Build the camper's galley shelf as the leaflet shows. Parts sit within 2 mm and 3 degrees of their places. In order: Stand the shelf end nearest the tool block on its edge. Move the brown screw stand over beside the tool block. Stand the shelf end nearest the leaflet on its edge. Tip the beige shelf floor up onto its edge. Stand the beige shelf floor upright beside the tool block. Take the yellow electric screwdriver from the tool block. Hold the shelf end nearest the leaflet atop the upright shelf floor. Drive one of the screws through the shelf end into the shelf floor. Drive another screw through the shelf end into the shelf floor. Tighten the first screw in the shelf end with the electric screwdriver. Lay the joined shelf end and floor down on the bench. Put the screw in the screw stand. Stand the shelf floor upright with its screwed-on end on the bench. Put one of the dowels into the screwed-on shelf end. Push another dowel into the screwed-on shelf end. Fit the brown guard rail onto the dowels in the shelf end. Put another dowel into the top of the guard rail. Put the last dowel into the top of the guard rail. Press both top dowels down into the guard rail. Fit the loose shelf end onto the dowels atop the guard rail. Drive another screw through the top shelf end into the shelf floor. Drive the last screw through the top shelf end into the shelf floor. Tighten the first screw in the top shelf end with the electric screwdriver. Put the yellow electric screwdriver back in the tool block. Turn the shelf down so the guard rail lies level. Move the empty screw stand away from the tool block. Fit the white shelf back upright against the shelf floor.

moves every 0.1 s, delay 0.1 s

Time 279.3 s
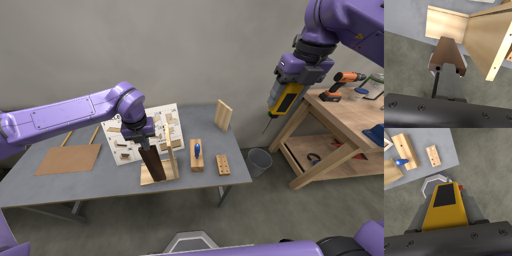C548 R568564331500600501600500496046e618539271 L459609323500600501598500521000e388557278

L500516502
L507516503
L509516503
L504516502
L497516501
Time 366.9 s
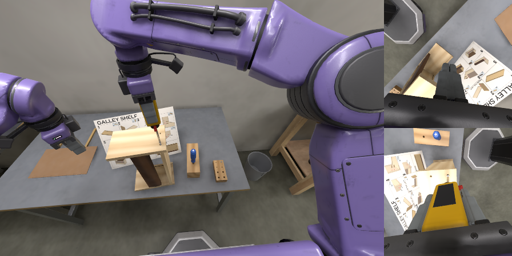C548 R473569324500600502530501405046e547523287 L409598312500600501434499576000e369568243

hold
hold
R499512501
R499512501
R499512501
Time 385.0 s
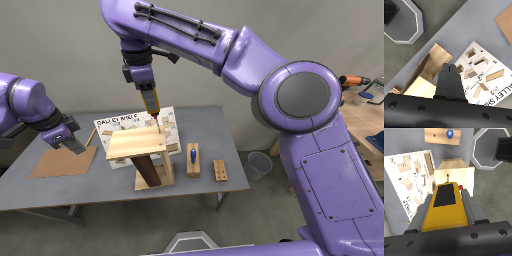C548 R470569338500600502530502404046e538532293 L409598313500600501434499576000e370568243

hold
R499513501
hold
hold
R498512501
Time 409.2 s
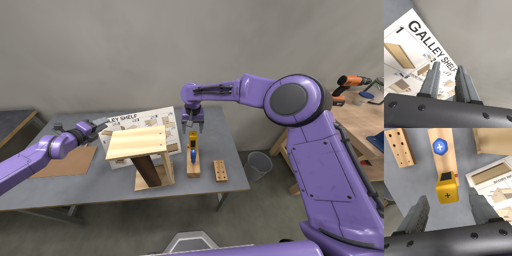C548 R503630361500600499400500496070e553541303 L399617365525535590553417518029e369577236

Re499500500 Le500495502
Re503502501
hold
Re503502502 L502504499502502501503e500494502
Re500500501 L507509497506506502500e501488506
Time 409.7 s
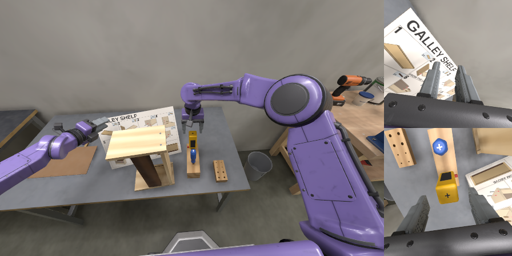C548 R503630361500600499400500496070e553542303 L400617365526534590553417517029e369576236

L509513495509510504503e502484508
L510517492512512506500e502487511
L512520489513514507500e502493512
L514522488514516507500e502497514
L514522486514517507504e503500518
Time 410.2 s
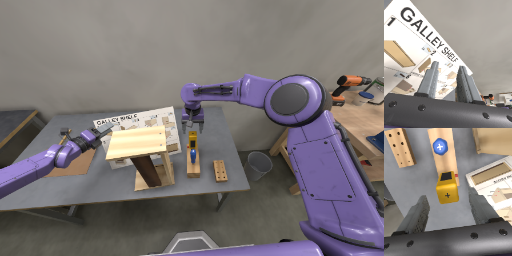C548 R503631361500600499400500496070e553542303 L404624362538523590560420495034e369572240

L515522485515517507500
L515521484515517508500
L515520482515516507500
L515519481515516507500
L515519479515516507500
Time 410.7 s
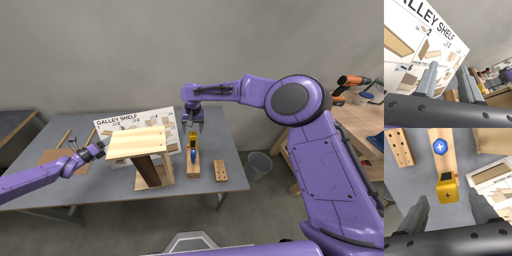C548 R503630361500600499400500496070e553542303 L410633356558509581563432463038e371572247

L515518478515517507503
L515518476515517507500
L515517476515517507500
L516517474515517507500
L517516473515517507500
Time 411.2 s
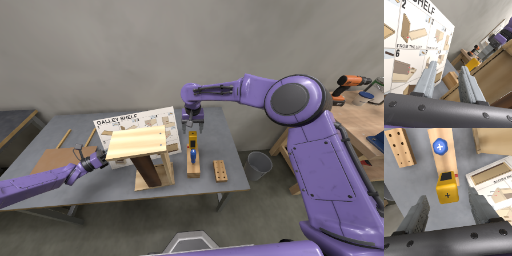C548 R503630361500600499400500496070e553542303 L416641346576500565557450434041e373577255

L518514471515517507500
L520513469515517507500
L522511467514516507500
L524510466514516507500
L528508464515516507500
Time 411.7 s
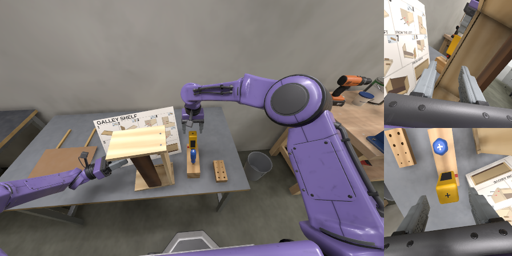C548 R503630361500600499400500496070e553542303 L425647333590496544542472413041e375580259

L532507462515517507500
L537505457515516507500
L539503456515515507500
L530501466511511506500
hold
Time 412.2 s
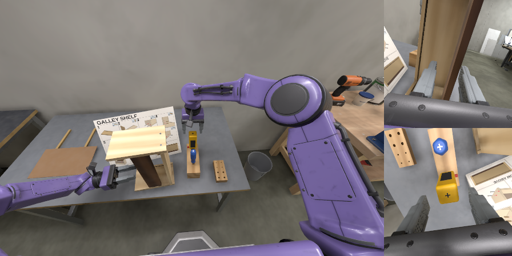C548 R503631361500600499400500496070e553542303 L440650316598499522522497402041e375580260

hold
L501500499500501500500
hold
L502500501
L512500503
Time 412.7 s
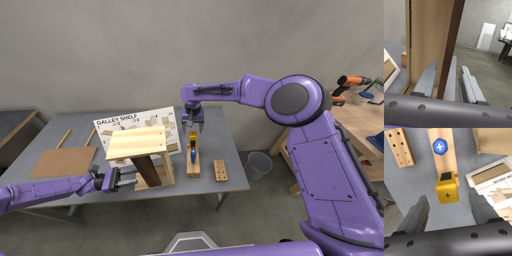C548 R503631361500600499400500496070e553542303 L442649313598500518518500402041e375579259

L525499505
L535499507
L539499509
L538499509500501500500
L536499507
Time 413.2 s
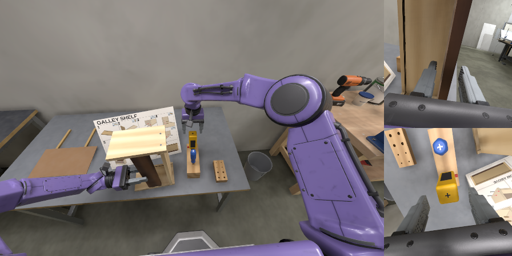C548 R503630361500600499400500496070e553542303 L454649315598500518518500402041e377579264

L529499505
L521500504
L511500502
L505500501
hold
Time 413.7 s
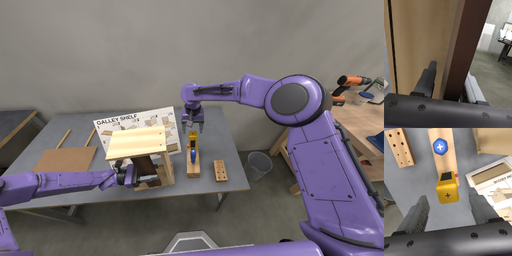C548 R503630361500600499400500496070e553542303 L464649317599500517517500401041e380580270

hold
L500500500500500500460
hold
hold
hold
hold
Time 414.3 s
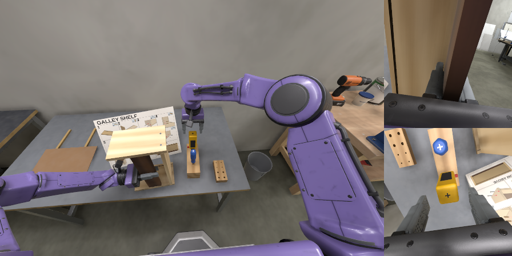C548 R503630361500600499400500496070e553542303 L464649318598500517517500402019e380580270

hold
L500485500
L499473499500500501500
L495468499499500508500
L490472496501501514500
L486479495500501519500e493460479
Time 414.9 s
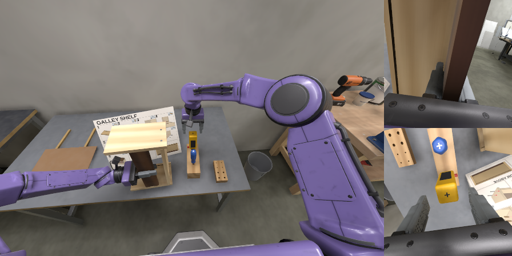C548 R504631361500600499400500496070e554542302 L463643317598507517518497402019e378575266

L484482495499501521500
L484484496498501521500
L483485497498501522500
L482486498498501522500
L481488498498501522500
